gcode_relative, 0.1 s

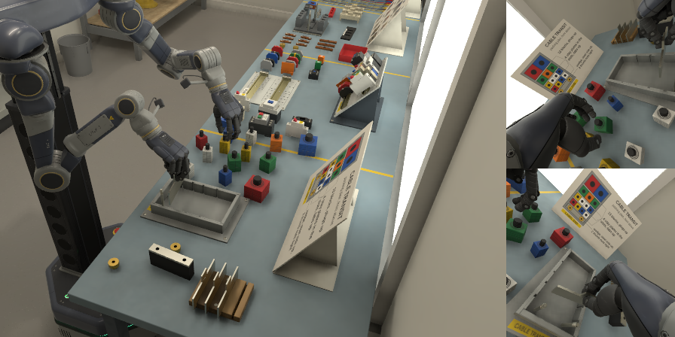R 395 -89 129, 5 -8 -100, 100 -1 5, 0, tips 14 37 125, 23 50 126, 6 53 124, -10 43 56, -22 42 51. L 447 152 132, 0 0 -100, -86 51 0, 32, tips 15 -23 124, 24 -70 125, 6 -71 125, -10 -40 66, -21 -39 60. Base. Camera 877 -953 960, -22 74 -63, 95 32 5

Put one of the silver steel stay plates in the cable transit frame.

T1 G91 G1 X-5.0 Y4.9 Z-4.2
T2 G91 G1 X0.0 Y0.0 Z0.0 A0.0 B0.0 C0.0 S32.5
